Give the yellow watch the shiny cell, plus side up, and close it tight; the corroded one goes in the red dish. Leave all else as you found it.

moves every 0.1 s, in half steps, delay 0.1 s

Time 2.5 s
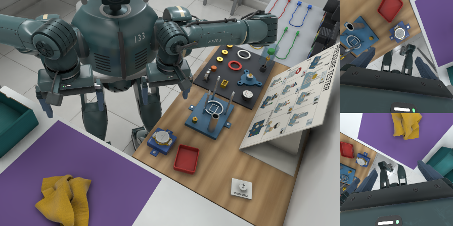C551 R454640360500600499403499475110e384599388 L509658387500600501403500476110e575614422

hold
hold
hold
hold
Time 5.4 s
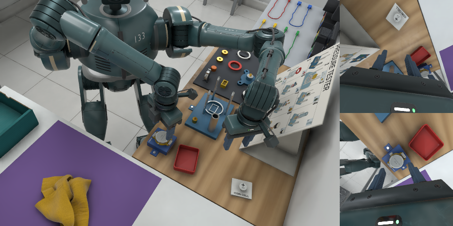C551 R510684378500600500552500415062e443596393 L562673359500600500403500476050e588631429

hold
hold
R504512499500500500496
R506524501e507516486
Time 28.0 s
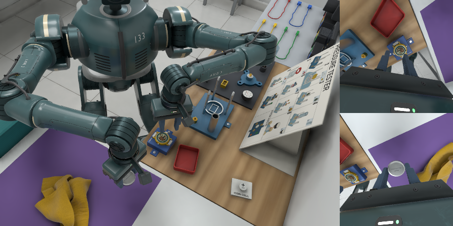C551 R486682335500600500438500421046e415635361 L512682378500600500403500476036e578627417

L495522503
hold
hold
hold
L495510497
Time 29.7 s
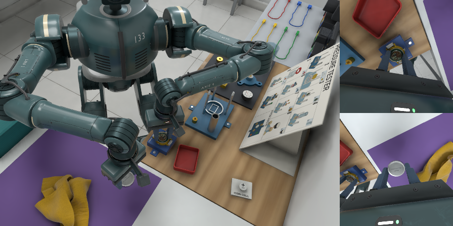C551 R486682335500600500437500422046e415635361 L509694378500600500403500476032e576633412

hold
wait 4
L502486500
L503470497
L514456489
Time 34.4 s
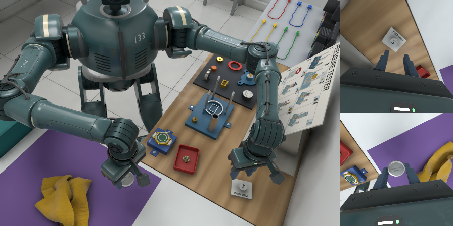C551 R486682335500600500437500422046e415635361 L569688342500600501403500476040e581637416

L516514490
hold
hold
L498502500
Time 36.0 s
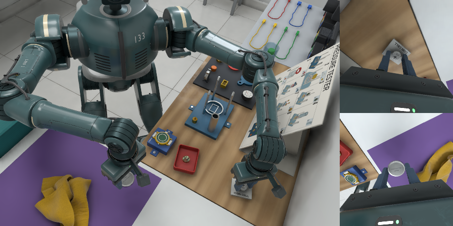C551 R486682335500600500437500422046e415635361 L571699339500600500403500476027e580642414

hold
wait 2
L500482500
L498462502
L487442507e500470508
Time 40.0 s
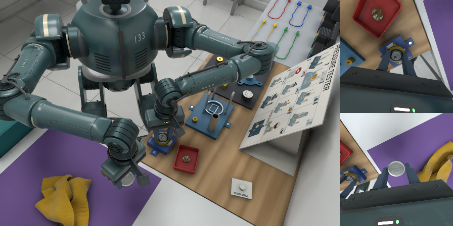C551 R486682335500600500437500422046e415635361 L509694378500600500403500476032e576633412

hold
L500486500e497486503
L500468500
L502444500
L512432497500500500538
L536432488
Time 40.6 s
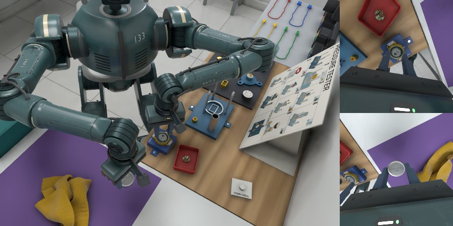C551 R486682335500600500437500422046e415635361 L509688378500600500403500476032e576629414

R503500503500498500500 L563444478
R513500520500488500500 L584466471
R523500540500478500500 L593482467e535508539
R536498560500474500500 L597490466e531508536
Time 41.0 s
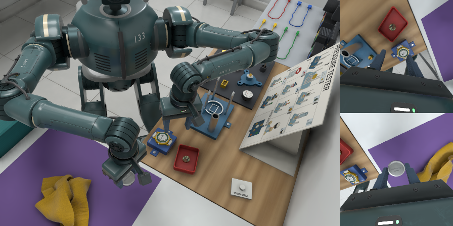C551 R487682337500600500440500420046e415635361 L522676374500600500403500476061e581627420

R546498576500474500500 L597492466
R552498587500472500500e534486507 L597492466
R555498590500472500500 L595492466
R556496592502472500500 L589492470
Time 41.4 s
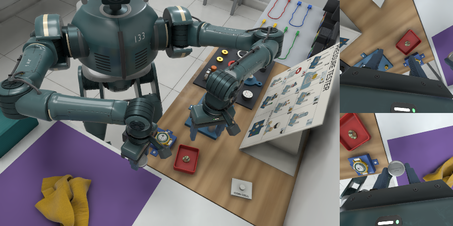C551 R494682350500600500455500411046e421633362 L540674367500600500403500476070e587630427

R556498592502474500500 L580494472
R551506583500474500500 L561494478
R544516570500472500500 L544496484
R527530545502472500500 L523498491
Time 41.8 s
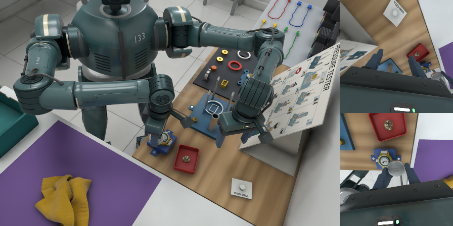C551 R507682372499600500477499403046e432632365 L560673361500600500403500476070e589632429

R511538522502476498500
R503526505500484498500
R500508500500494500500
R500500500
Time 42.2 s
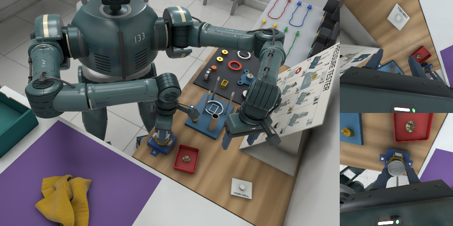C551 R511688378500600500493500400046e436635365 L563672360500600500403500476070e589632429

hold
R500500500
R500508500498500500500
R500516500
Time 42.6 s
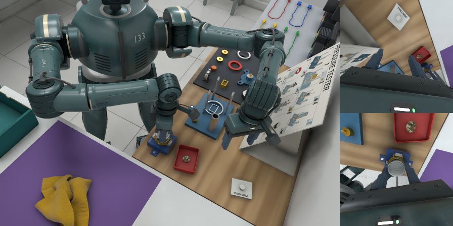C551 R511688378500600500494500400046e436635365 L563672360500600500403500476070e589632429

R500516500498500500500
R500514500
R500512500
R500512500
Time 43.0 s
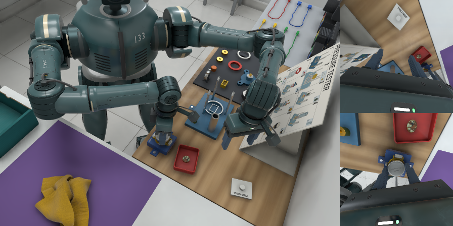C551 R511692378500600499494499400046e436637365 L563672360500600500403500476070e589632429

hold
hold
R500502500502548500500
R500502500502596500500e498486502
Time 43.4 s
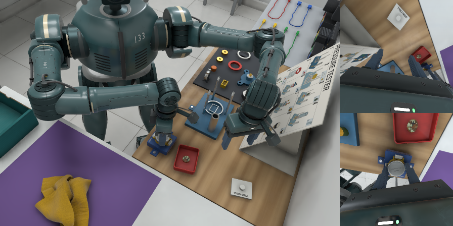C551 R511693378500600499490499400046e436637365 L563672360500600500403500476070e589632429

R500502500502614500500
R500502500500616500500
R500502500500616500500
R500502502500616500500
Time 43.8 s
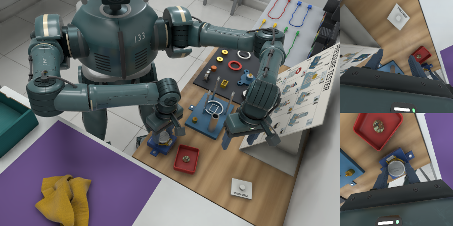C551 R511693378500600500426500433046e436634365 L563672360500600500403500476070e589632429

R500502502500616500500e501480506
R500502502500616500500
R500502500500616500500
R502502500500616500500
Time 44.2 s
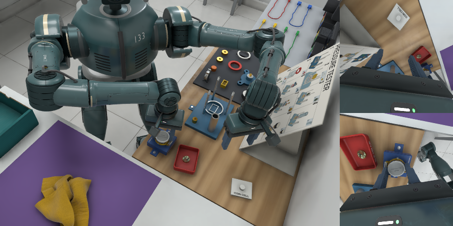C551 R511693378500600500403500523046e436630366 L563672360500600500403500476070e589632429

R502502500500616500500e500476508
R500502500500616500500
R500502502500616500500
R500502502500616500500
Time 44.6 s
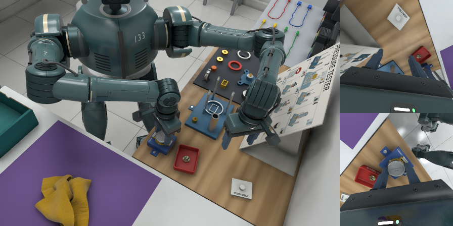C551 R511693378500600500455500589046e437626368 L563672360500600500403500476070e589632429

R500502502500616500500e505472513
R500500500500616500500
R500500500500614502500
R500500500500614502500
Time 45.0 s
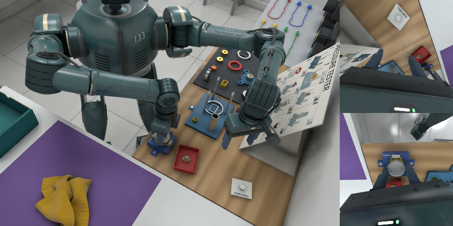C551 R511693378500600500539500592046e437620371 L563672360500600500403500476070e589632429

R500500502500616500500e509468521
R500500502500618500500
R500500500500616502500
R500500500500616502500
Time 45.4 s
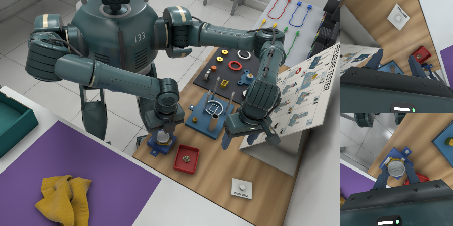C551 R511693378500600500595500531046e439614375 L563672360500600500403500476070e589632429

R500500500500616500500e515466529
R500500502500614500500
R500500502500616502500
R500500502500608502510
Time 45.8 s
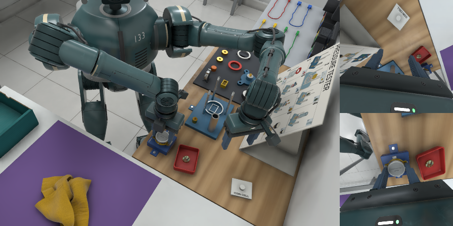C551 R511693378500600500585500447046e441607381 L563672360500600500403500476070e589632429

R500500500500568500508
hold
R500500500
hold
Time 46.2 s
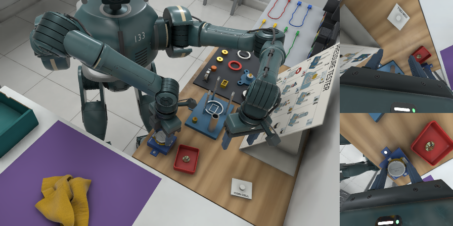C551 R511693378500600499557499418054e444603385 L563672360500600500403500476070e589632429

hold
hold
R500500498500452500500
R500500498500404500500
R500500498500384500500
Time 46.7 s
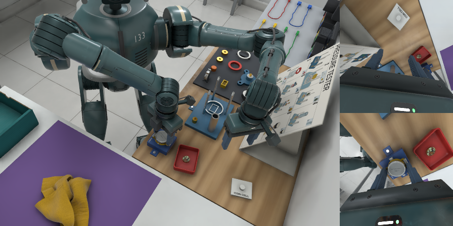C551 R511693378500600500575500434054e443604384 L563672360500600500403500476070e589632429

R500500498500382498500
R500500498500382498500
R500502498500382500500
R500502500500382500500
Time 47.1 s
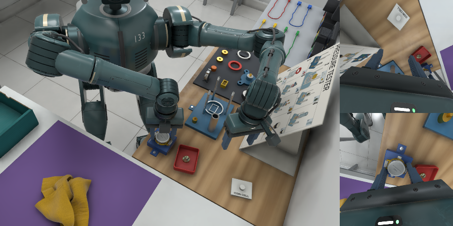C551 R511693378500600500600500504054e439612376 L563672360500600500403500476070e589632429

R500500500500384498500e492526483
R500500500500384498500
R500500500500382500500
R500500500500382500500
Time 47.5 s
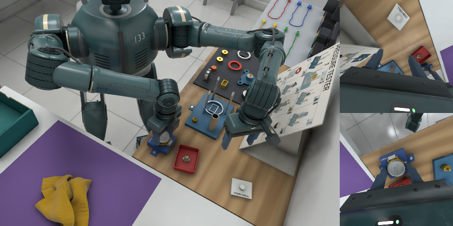C551 R511693378500600500552500586054e438618372 L563672360500600500403500476070e589632429

R500500500500384498500
R500500500500384498500
R500502500500382500500e498520490
R500502500500382500500
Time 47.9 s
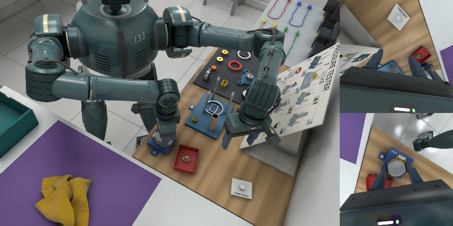C551 R511693378500600500467500595054e436625369 L563672360500600500403500476070e589632429

R500500500500382498500
R500500498500382498500
R500500500500382500500
R500500502500382500500
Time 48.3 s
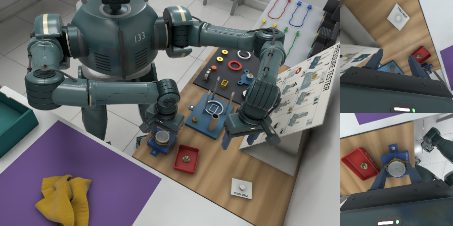C551 R511693378500600500406500535054e436630367 L563672360500600500403500476070e589632429

R500500500500392500483e497512497
R500500500500432500500
R500500500500474500500
hold
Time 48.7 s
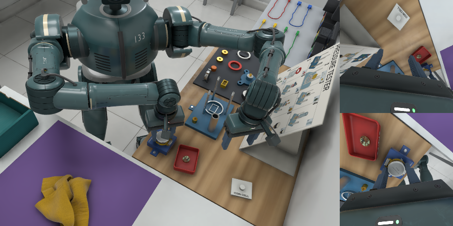C551 R511693378500600500404500473046e436633366 L563672360500600500403500476070e589632429

R500502500500508500500
R500500500500548500500
R500500500500592500500
R500500500500612502500
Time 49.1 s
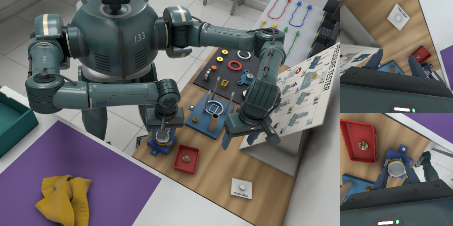C551 R511693378500600500400500496046e436632366 L563672360500600500403500476070e589632429

R500500500500616502500
R500500500500616500500e502474510
R500500502500616500500
R500500502500616500500
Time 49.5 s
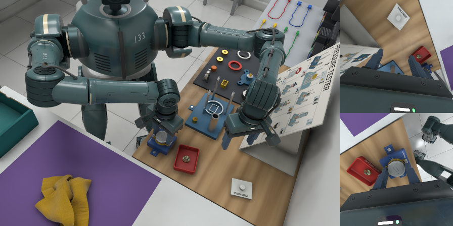C551 R511693378500600500425500566046e436628367 L563672360500600500403500476070e589632429

R500500500500614502500
R500500500500614502500
R500500500500616500500
R500500500500616500500e505468515
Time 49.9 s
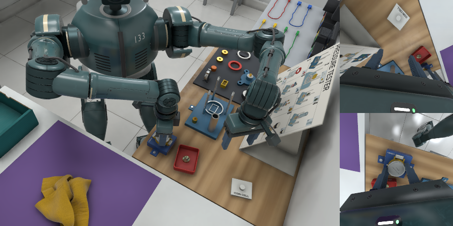C551 R511693378500600500501500600046e437623369 L563672360500600500403500476070e589632429

R500500500500616502500
R500500500500616502500
R500500500500616500500
R500500500500616500500
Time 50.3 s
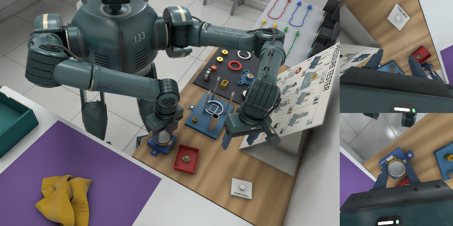C551 R511693378500600500583500556046e438617373 L563672360500600500403500476070e589632429

R500500500500616502500e514466528
R500500500500616502500
R500500500500616502500
R500500500500614502500
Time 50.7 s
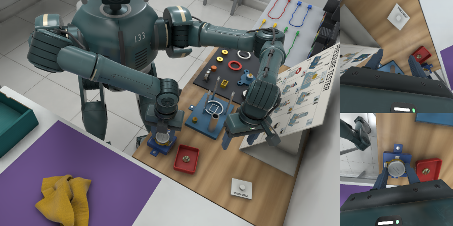C551 R511693378500600500596500473046e440610378 L563672360500600500403500476070e589632429

R500500500500614500500
R500500500500616500500
R500498500500608502510
R500498500500568502508
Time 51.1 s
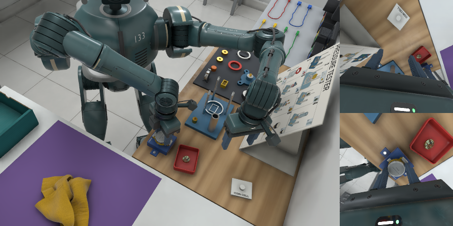C551 R511693378501600500552500414046e443604385 L563672360500600500403500476070e589632429

R500500500500524500500
R500500498500504500500
R500500500
hold
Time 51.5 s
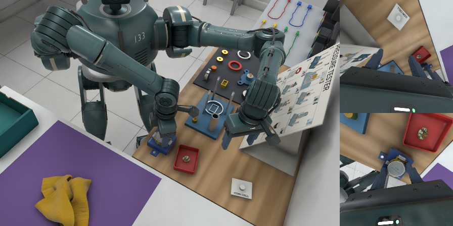C551 R511693378500600500523500403054e445602388 L563672360500600500403500476070e589632429

hold
hold
R500500500500452500500
R500500498500404500500
R500500498500386498500
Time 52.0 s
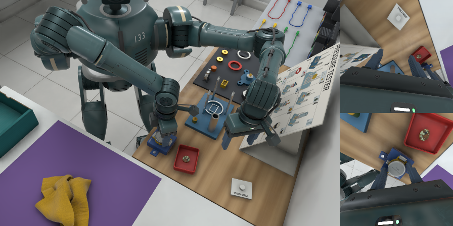C551 R511693378500600500536500407054e445603387 L563672360500600500403500476070e589632429

R500500500500386498500
R500500500500386500500
R500500500500386500500
R500500500500386498500
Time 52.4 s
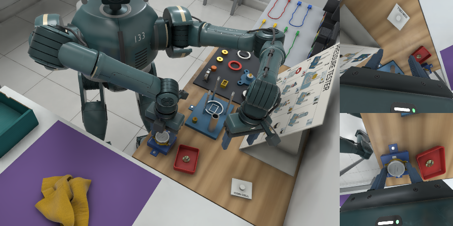C551 R511693378500600500594500466054e441609379 L563672360500600500403500476070e589632429

R500502500500384498500
R500502500500384498500
R500500500500386500500e492524483
R500500500500386500500
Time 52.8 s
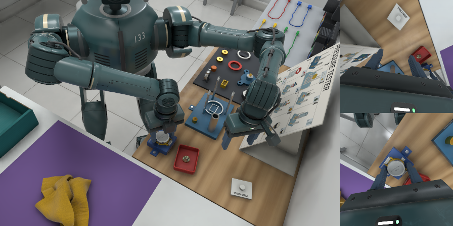C551 R511693378500600500587500549054e438616373 L563672360500600500403500476070e589632429

R500500500500386500500
R500500500500386498500 L500500500
R500500500500386498500
R500500500500386500500
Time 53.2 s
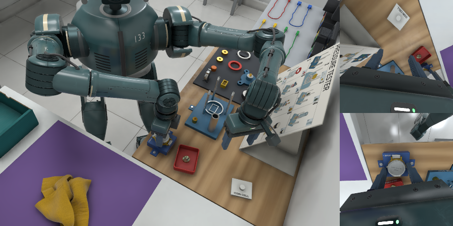C551 R511693378500600500520500598054e437622370 L563672360500600500403500476070e589632429

R500500500500384500500e498520492
R500500500500384500500
R500500500500386500500
R500502500500386498500
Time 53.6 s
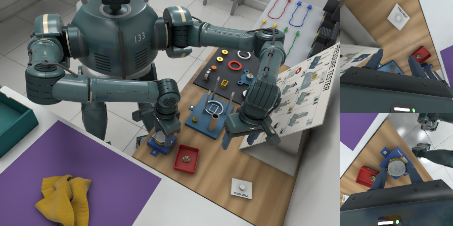C551 R511693378500600500439500579054e436627368 L563672360500600500403500476070e589632429

R500502500500384498500
R500500500500384500500
R500500500500394500483e503512497
R500500500500434500500
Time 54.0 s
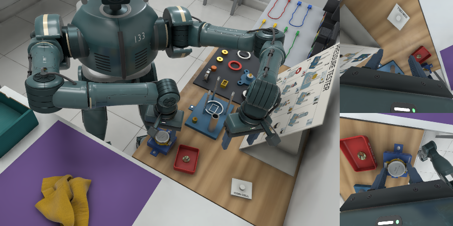C551 R511693378500600500401500516054e436632366 L563672360500600500403500476070e589632429

R500500500500474500500
hold
R500500500500508500500
R500500500500550500500
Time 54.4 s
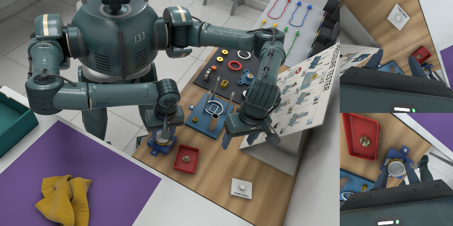C551 R511693378500600500403500475046e436633366 L563672360500600500403500476070e589632429

R500500500500592502500
R500500500500612502500
R500500500500616500500
R500500502500616500500e502472510
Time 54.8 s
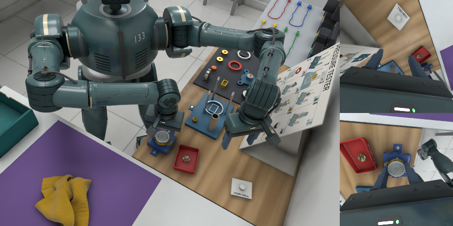C551 R511693378500600500405500531046e436631366 L563672360500600500403500476070e589632429

R500500502500616500500
R500500500500616500500
R500500500500616500500
R500500500500618502500
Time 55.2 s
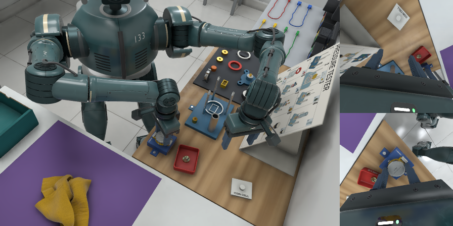C551 R511693378500600500462500593046e436625368 L563672360500600500403500476070e589632429

R500500500500618502500
R500500500500616500500
R500500500500616500500e506468517
R500500500500616500500
